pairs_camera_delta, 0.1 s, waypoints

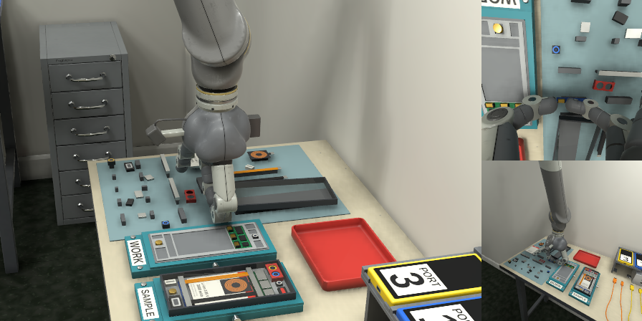R -39 74 1165, -3 88 47, -24 -46 86, 11, tips 0 -19 158, 30 125 156, 0 16 160, -30 125 157. Base. Camera 590, 1 -90 -44

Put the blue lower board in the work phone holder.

position x=+0 y=+0 z=+0 rotation rx=+0.0 ry=-0.2 rz=+0.0 grip=-5 thumb thumb_x=+0 thumb_y=+5 thumb_z=+0 index index_x=+0 index_y=+0 index_z=+0 middle middle_x=+0 middle_y=-3 middle_z=+0 ring ring_x=+0 ring_y=+0 ring_z=+0 | base forward=+1 left=+0 turn_left=+0.0
